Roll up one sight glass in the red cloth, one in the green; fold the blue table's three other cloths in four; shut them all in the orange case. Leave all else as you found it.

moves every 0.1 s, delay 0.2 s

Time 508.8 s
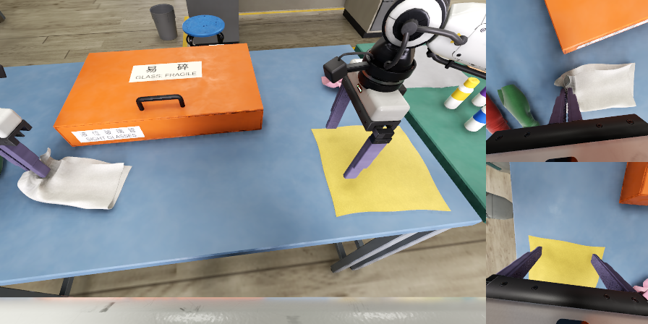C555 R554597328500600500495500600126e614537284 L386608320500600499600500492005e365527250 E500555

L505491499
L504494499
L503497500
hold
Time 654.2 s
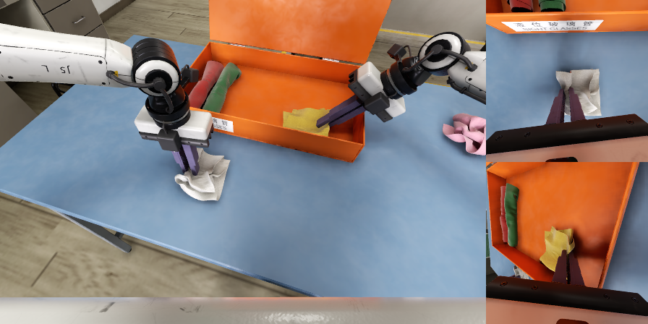C555 R552609358445582517578557476004e618548278 L470613325500600500599500483012e404522296 E500555

hold
hold
R500500500500500500506
hold
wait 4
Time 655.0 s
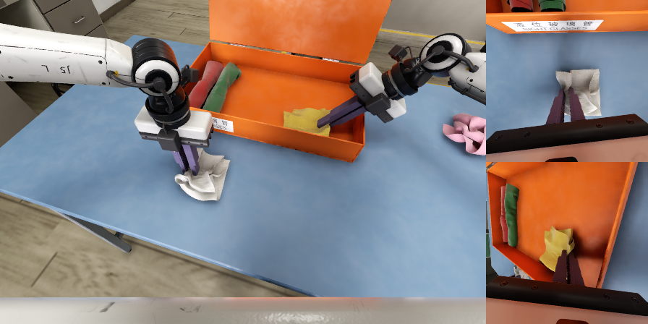C555 R552608358445582517578557476004e618548277 L470613325500600500599500483012e404522296 E500555

R500500501500500500510
R501500500
R501499500500499500505
R502499500
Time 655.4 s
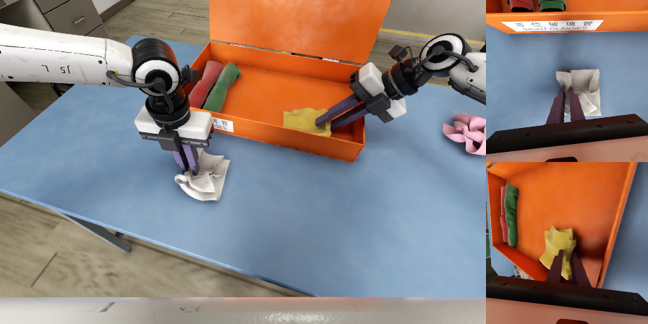C555 R552608358445582517578557476019e618548277 L470613325500600500599500483012e404522296 E500555

R502498500
R504496499
R505494498
R507492498
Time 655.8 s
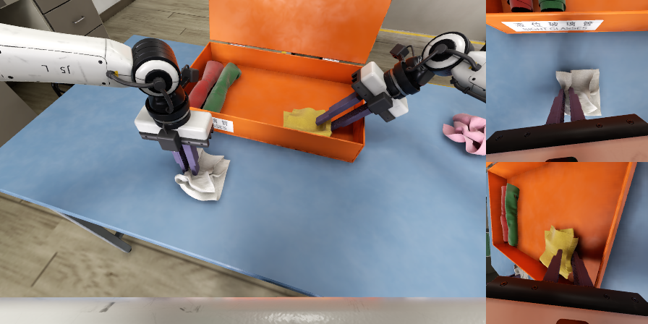C555 R553608357445582517578557476024e619548277 L470613325500600500599500483012e404522296 E500555

R508491498500500500503
R509490498
R510487498499500499506
R512483498499500498500
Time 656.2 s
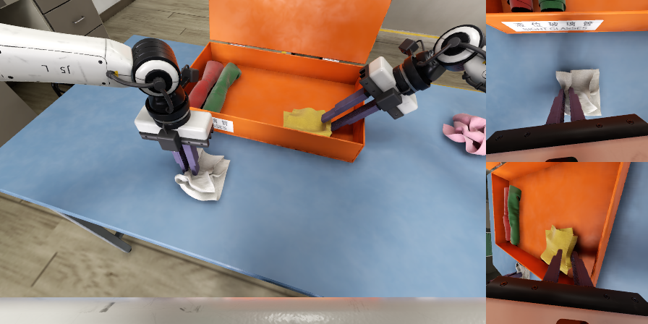C555 R556604356445582517578558477024e620547275 L470613325500600500599500483012e404522296 E500555

R513481498499500498508
R513479498499500497500
R513477497499500497500
R514476497499500497500e503485499
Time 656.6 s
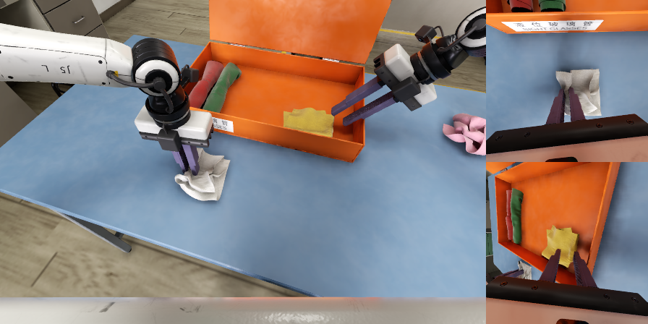C555 R561597355447583516580556476032e622543274 L470613325500600500599500483012e404522296 E500555

R514478498499500497500
R511481498499500498500
R508486498499500498500
R506490500
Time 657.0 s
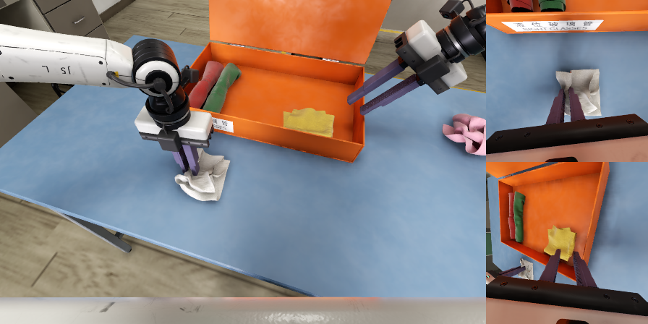C555 R567587354451586515582552475032e623538273 L469613325500600500599500483012e404522296 E500555

R504494501
hold
hold
hold
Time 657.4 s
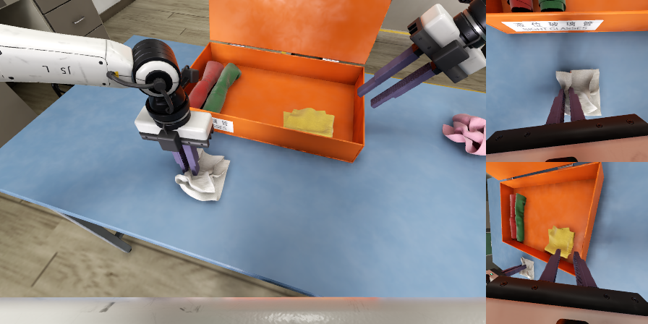C555 R570582353452587515583550475032e624536273 L470613325500600500599500483012e404522296 E500555

R501500500500498499500 L500504499
R503499499501496498500 L500503499
R507498499503492496500 L500501500
R510497499504489495500 L499499500
R512495498504486494500 L499497500
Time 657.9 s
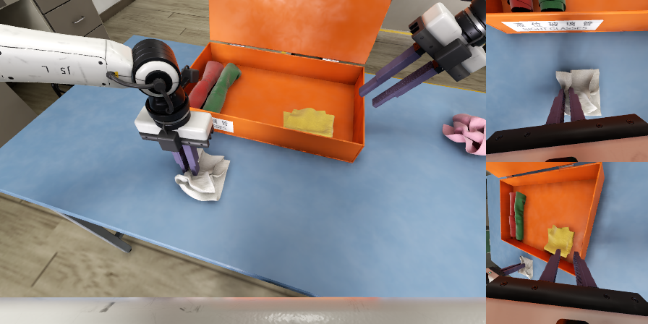C555 R571582353453587514585548479032e624535273 L470613324500600500599500483012e404522296 E500555

R514494497505485493497 L499495500
R515494497505484492500 L500494500
R515494498505484492500 L500494500
R515494498505484492500 L499494500
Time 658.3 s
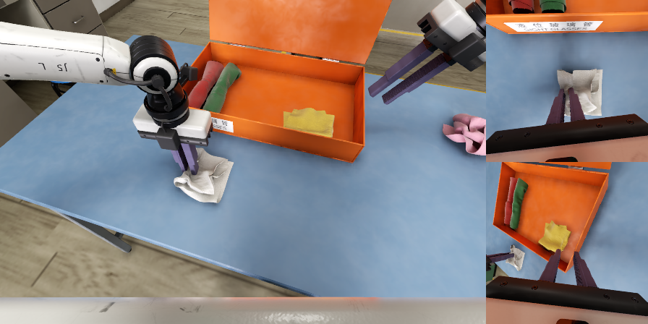C555 R575580352459590511591542498032e623534274 L469611324500600500599500483011e403521296 E500555

R515495498505484492500 L499494500
R515496498503483492500 L500494500
R515497498502483492500 L500494500
R514498498500483493500 L500494500
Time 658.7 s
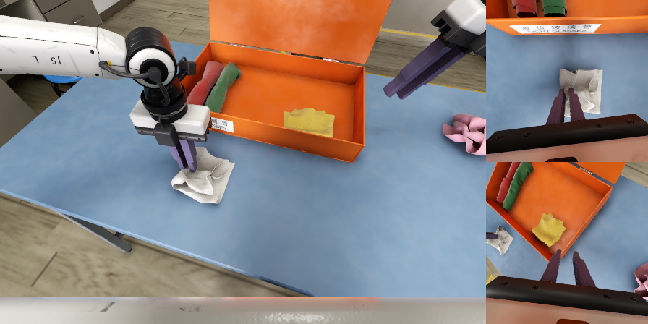C555 R582577351467594509592530524029e623532275 L469609324500600500599500483011e403520295 E500555

R513499498499483493500 L501493500
R513500498498483493500 L501493500
R513501499498483492500 L501494500
R513500499498483492500 L501494500
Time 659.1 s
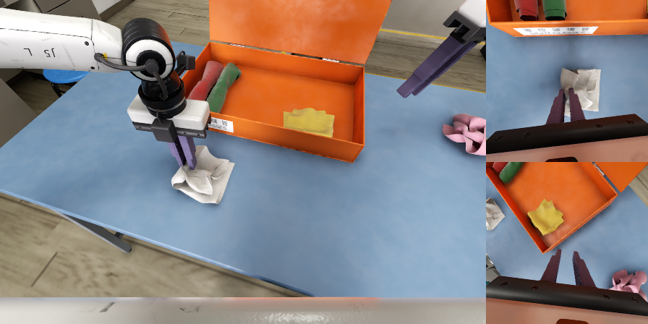C555 R588576350476597502586520547029e620530278 L469606324500600500599500483011e403519295 E500555

R513500499498483492500 L501494500
R514500499497483493500 L501494500
R514499499497483493500 L501494500
R514500499498483492500 L501494500
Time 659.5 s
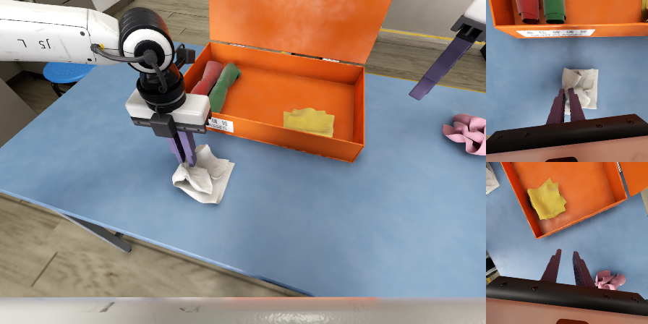C555 R595576350489599494570512570029e615527283 L470603324500600500599500483011e403517295 E500555

R514500499498483492500 L501494500
R514499500498483493500e496492502 L501494500
R513499500498483493500e497488501 L501494500
R514499500498483492500e498491500 L501494500
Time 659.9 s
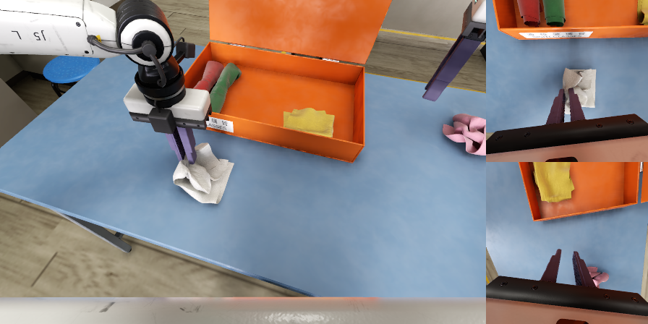C555 R601576349503599489551508586029e613525285 L470600324500600500599500483011e403516295 E500555

R514499500498483493500 L501493500
R514499501498483493500 L501494500
R513499501498484493500 L501494500
R508499500499490495500
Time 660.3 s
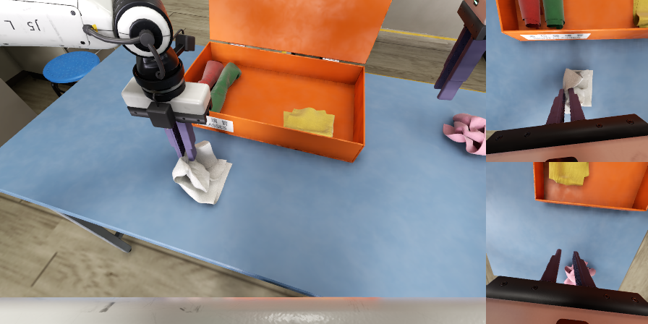C555 R606575349515598488531507595029e612522285 L470597324500600500599500483011e403515294 E500555

R503500500
R500500500500500500500 L500500500
hold
R500500500500499500500 L500499500
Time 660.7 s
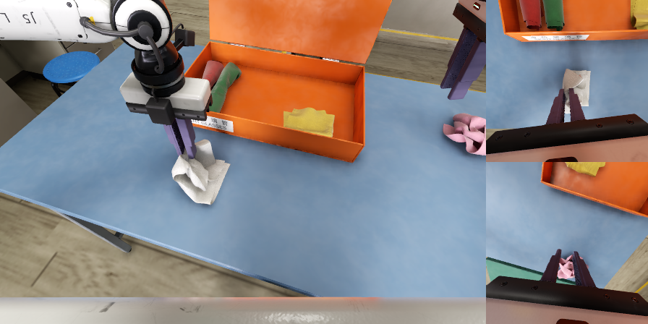C555 R610575349524597489516507598029e612522285 L471596324500600500599500483011e403514294 E500555

R505501500498494498500 L501495500
R511501500496488496500 L502490501500501500500
R513503501494485495500 L503489502
R512505501492484495500 L503490501500501499500
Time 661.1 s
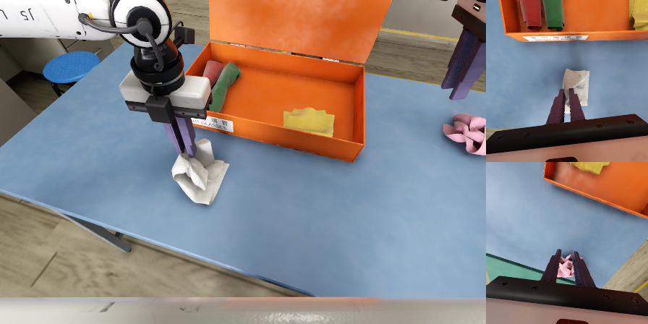C555 R611575349526596489510509599029e612522285 L471594324500600500599500483011e403514294 E500555

R511507501490485495500 L504491501
R511507501489486495500 L504490501501501499500
R511507501488486495500 L504489502501501498500
R511507501488486495500 L504490501501501498500
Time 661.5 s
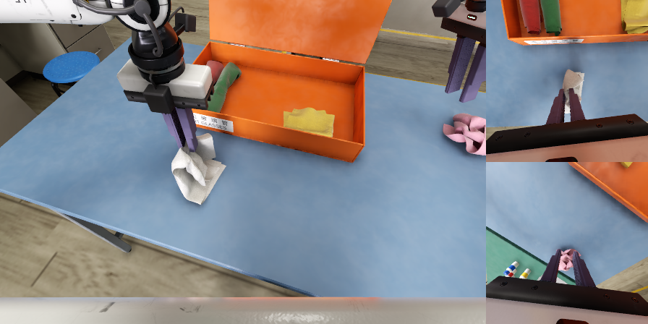C555 R617577350536592484489522597029e610522287 L472590325501600500598499481011e404512294 E500555

R512507502489486495500 L504490501501501498500
R512508502489486495500 L505490501
R512508502489486495500 L505490502501501499500
R511507502489486495500 L505490502501502498500
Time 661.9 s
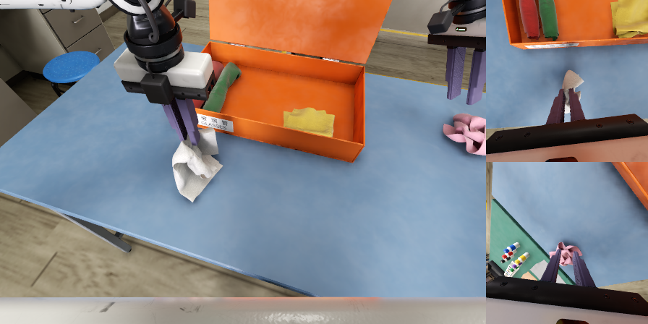C555 R622581350547585477471540587029e604523292 L474585326504600502598496480011e403511293 E500555

R511507502489486495500 L504490501
R511507503488486495500 L504490501501501498500e501493498
R511507504488486495500 L505489501
R511507503489486495500 L505489501501501499500
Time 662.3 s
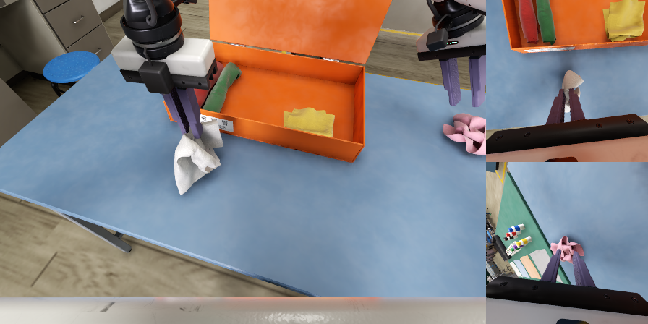C555 R627584351558577473458556571029e600526295 L476581326506600503597495478011e404509293 E500555

R511507503489486495500 L505490502501501498500
R512507503489486495500 L505490502501501498500
R511507502489487496500 L507490504
R511508501490489497500 L510490506500501499500
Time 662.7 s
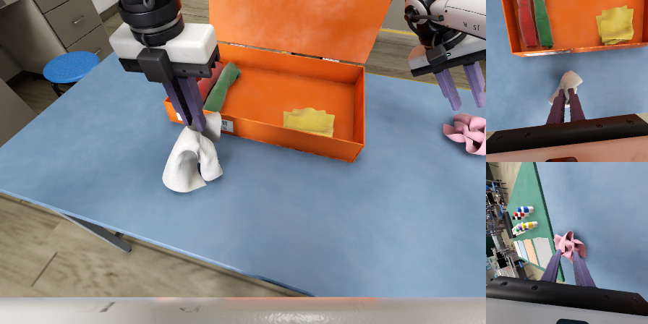C555 R632587353569568474450571550029e596529297 L478576327509599505597492476011e404507292 E500555

R512510500491491497500 L514489509
R512510499492493497500 L517489512
R511511498493495497500 L520489514501500500500
R511511497494496497500 L521490515
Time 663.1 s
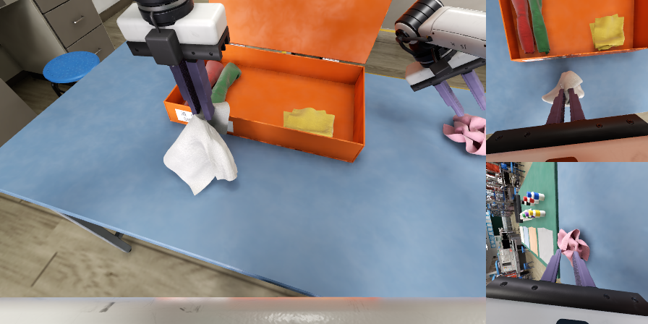C555 R637591353576560476447579530029e596531297 L483572330510599505597491475011e408505294 E500555

R510510497494496498500 L520491515
R509508497495496499500 L517492512
R506506498496498499500 L512494509
R504503498498499499500 L507496505
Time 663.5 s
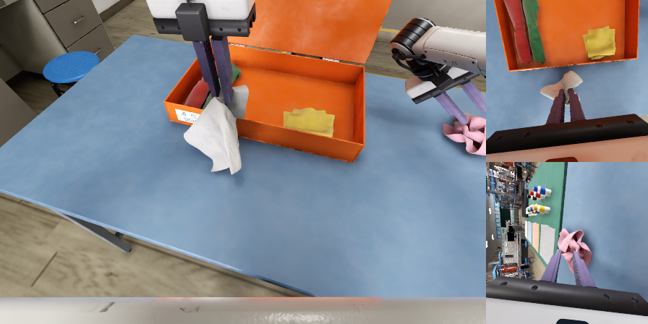C555 R642596351580555475448584518029e596535297 L493567337510599505597492475011e420504298 E500555

R501502500 L503499503
hold
L500500500
R500500500
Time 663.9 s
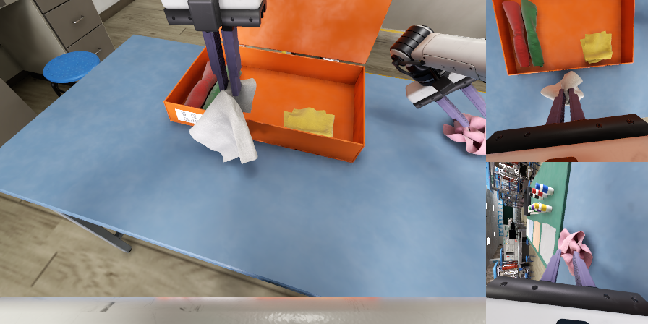C555 R643597351581553475449584516029e596536297 L495566338510599505597491475011e422503298 E500555

hold
hold
hold
hold
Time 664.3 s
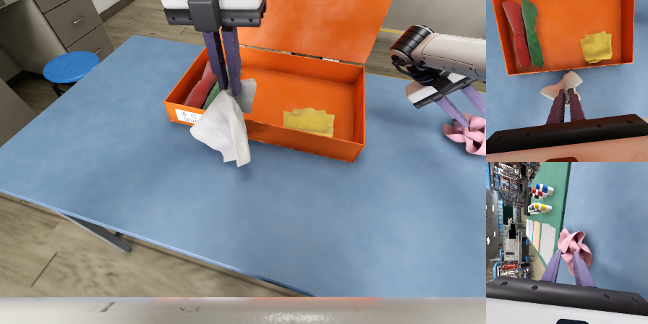C555 R643597351581554475449584516029e596536297 L495566338510599505597491475011e422503298 E500555

hold
hold
hold
hold
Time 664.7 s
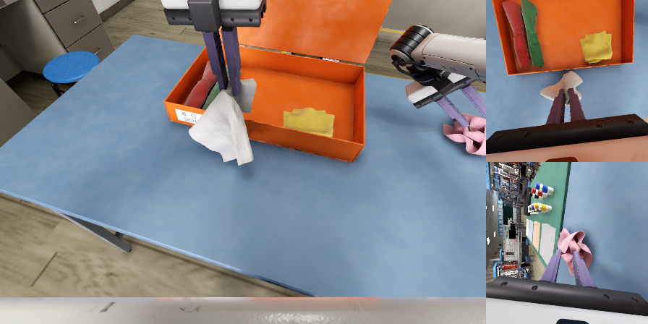C555 R643597351581554475449584516029e596536297 L495566338510599505597491475011e422503298 E500555

hold
hold
hold
hold
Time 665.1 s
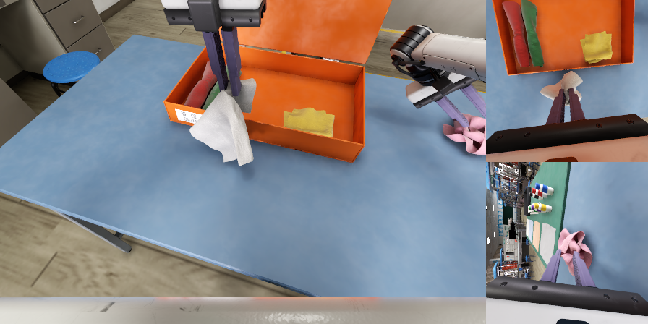C555 R643597351581554475449584516029e596536297 L495566338510599505597491475011e422503298 E500555

hold
hold
hold
hold
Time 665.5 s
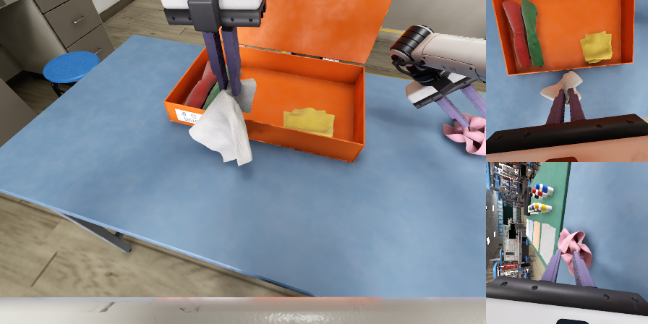C555 R643597351581554475449584516029e596536297 L495566338510599505597491475011e422503298 E500555

hold
hold
hold
R497497500501501501503 L500498499499501500500
R493493499503502502506 L501495498499503500500
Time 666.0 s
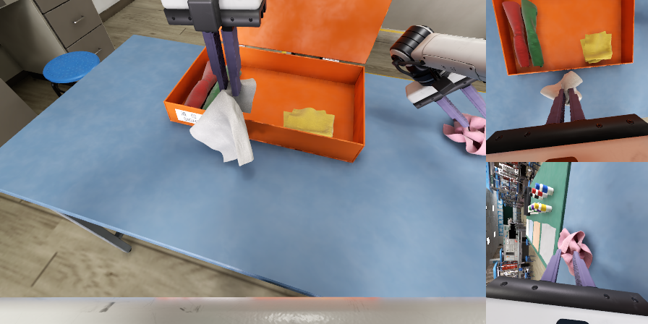C555 R643597351581554475449584516029e596536297 L495566338510599505597491475011e422503298 E500555

R488487499506504504500 L502491497498505500500
R484482498509505506509 L502487496497506500500
R480480497511507508500 L503484495496507500500
R478480495512509509500 L504484494497507500500
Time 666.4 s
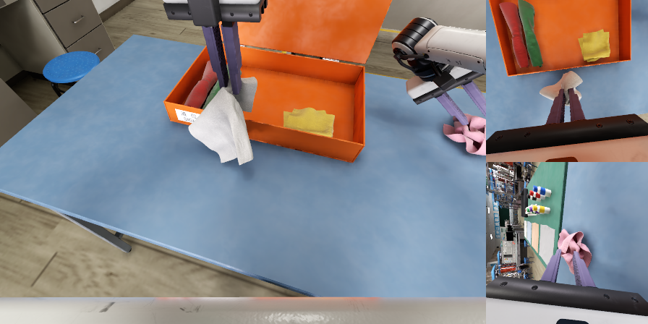C555 R640594351578557475447582521033e597533296 L495564338510599503595491471011e423503298 E500555

R479482493512511510500 L504487495498507500500
R481487491511512510505 L504490496499507500500
R482491490509513510500 L504493496499506499500
R483493489508513511500e511490490 L504495497500505499500
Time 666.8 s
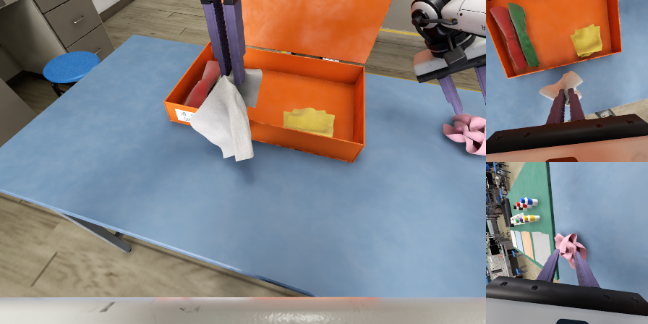C555 R631585349567571478441569542038e604525292 L497557336511599498592489462011e426502298 E500555

R483494489509513511500e512484488 L504496497500504499500
R484495488509513510505e513486487 L504496497500504500500
R484495488508513510500e514494487 L504496497501505500500
R483494489508513511500 L505496497501505499500
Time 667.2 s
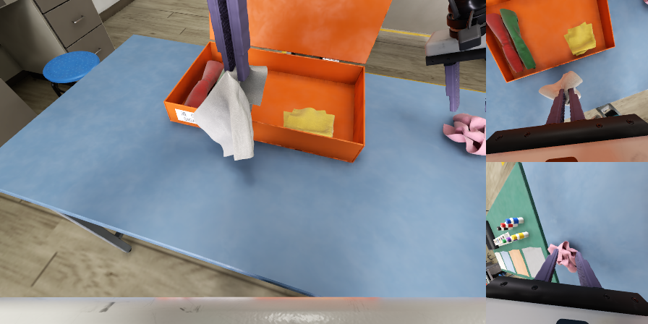C555 R623582344550583478441552562043e609520287 L498555334511599496589488455011e427501298 E500555

R483494489508514511500 L505496497500505499500
R483493489509514511505 L504496496500505499500
R484493490509513510500 L504496497500505499500
R484493490508513510503 L504495497501505499500
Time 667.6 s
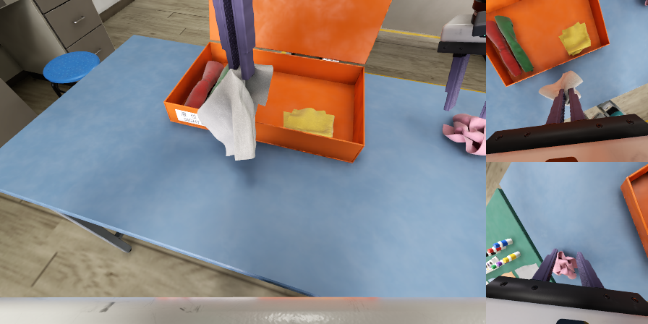C555 R615579339530594482451532581053e618519278 L501553333512599496584488448011e429501298 E500555

R483494491508513511500 L505495497501505499500
R483493491509513511500 L505496497500504499500
R483493490508512511500 L504496497500504499500
R481493490506512512503 L503496497500505500500
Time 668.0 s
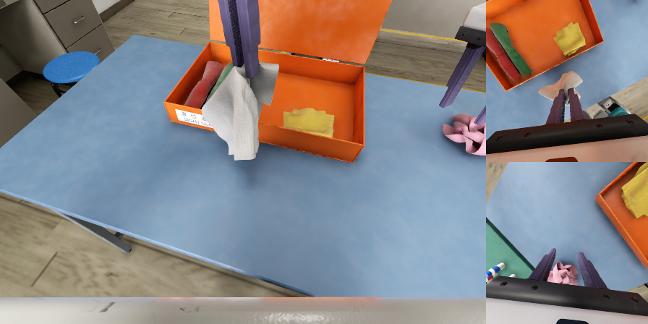C555 R608576335515598490462515591056e623519272 L502551331513599496580487442011e429500298 E500555

R479494491504512513500 L503497497500504500500
R477495491503511515500 L503498498501504499500
R475496491502510516500 L502498498501503499500
R474496490501509516504 L501498498500503499500
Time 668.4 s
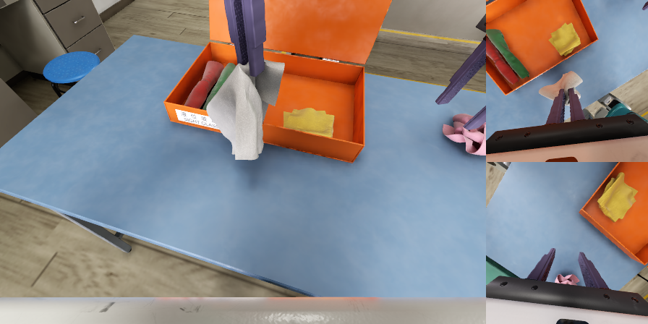C555 R600573331496600499479500598059e629521263 L504550330513599495576487437011e430500298 E500555

R474496491501509516500 L502499498500503499500
R474495491501509517500 L502500498500503499500
R475494491501509517500 L502499498500503499500
R475495491501509517504 L502499498500503500500
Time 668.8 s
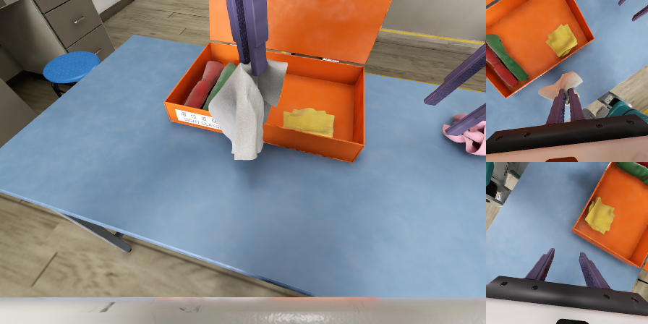C555 R589572327473596504494494600063e633524256 L505549329515599495573486433011e430500298 E500555

R474495492501509517500 L502499498500503500500
R475494491501509517500 L502499498501503499500
R475493491501509517500 L502499498501503499500
R475493492501509516500 L501499498500503499500
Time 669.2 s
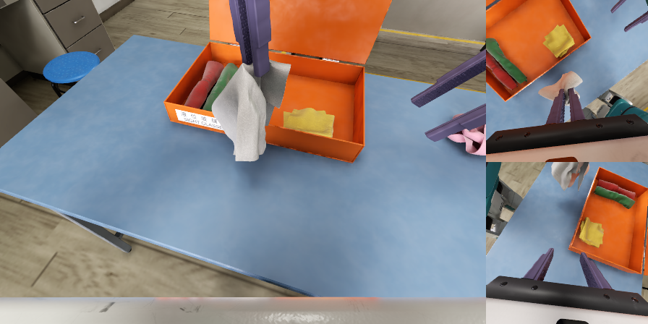C555 R576569323448585512512493599067e636529244 L506549328515599495569486429011e430500298 E500555

R475494493501508516500 L502499498500503499500
R475494493501507517503 L502499499500503499500
R473494494502506518500 L502499499500503500500
R472494495503504518500 L502500499500503500500
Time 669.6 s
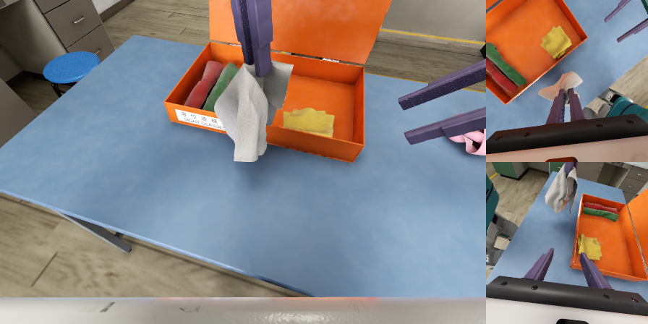C555 R565566319431570521526496596067e638531234 L506548327517598495566485426011e430500298 E500555

R471494497504502518500 L501500499501503500500
R471493498505501518500 L501500499501503500500
R471493498506500518500 L501500499
R472494498506500518500 L501500499500502500500
